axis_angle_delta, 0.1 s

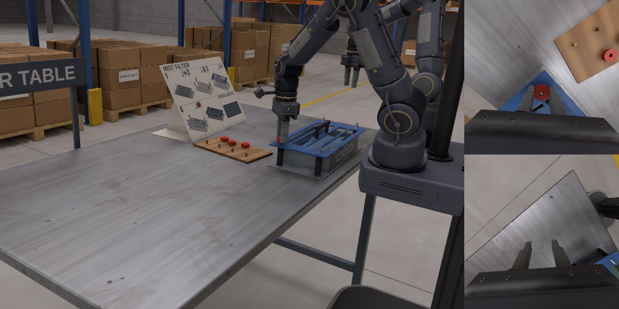R 390 -414 193, 0 0 -100, -82 57 0, 39. L 403 199 96, 0 0 -100, 68 -73 0, 27. Base. Camera -144 1409 491, 49 -81 -33, -85 -53 5

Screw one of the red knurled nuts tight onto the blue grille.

right position: 0.0 0.0 0.0
left position: 0.0 0.0 0.1; rotation: 0.00 0.00 -1.00 20.5; gripper: 2.1
base: 0.0 0.0 0.0
